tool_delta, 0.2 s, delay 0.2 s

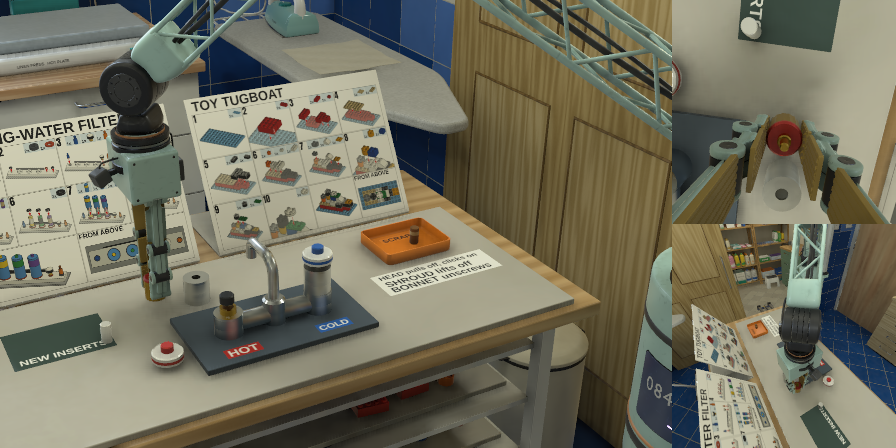R -293 810 1426, 2 100 0, -47 1 88, 33. Camera 886, 0 44 90, 100 -1 0

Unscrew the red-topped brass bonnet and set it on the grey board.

R503504531498502500467
